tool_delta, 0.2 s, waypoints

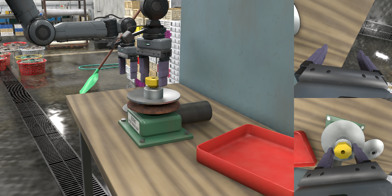R 19 217 872, 0 100 0, -72 0 69, 61. L -86 299 1322, 0 100 0, -52 0 85, 94. Camera 380, 0 30 95, 100 0 0

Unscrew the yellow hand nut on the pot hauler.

R501500500500500510500 L500500500
